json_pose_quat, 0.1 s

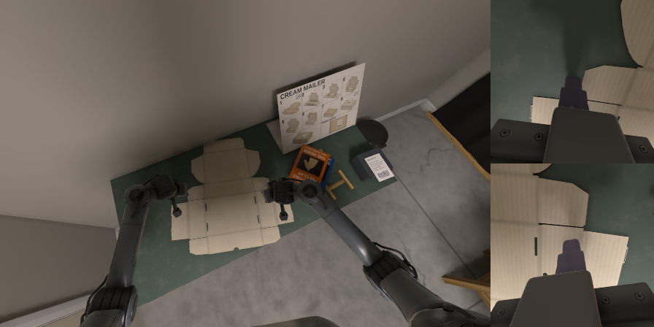R 403 -140 50, 24 8 -97, 27 -96 -1, 0. L 457 237 33, 14 0 -99, 1 -100 1, 0. Base. Head -8 68. Camera 216 -8 884, 37 -5 -93, -14 -99 0
{"right": {"position": [0.403, -0.140, 0.050], "rotation": [0.021, -0.983, -0.135, -0.125], "gripper": 0.000}, "left": {"position": [0.457, 0.237, 0.033], "rotation": [0.002, 0.998, 0.004, 0.070], "gripper": 0.000}, "base": [0.000, 0.000, 0.000], "head": [-0.140, 1.187]}

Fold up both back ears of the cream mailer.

{"right": {"position": [0.432, -0.157, 0.041], "rotation": [0.009, -0.993, -0.065, -0.098]}}
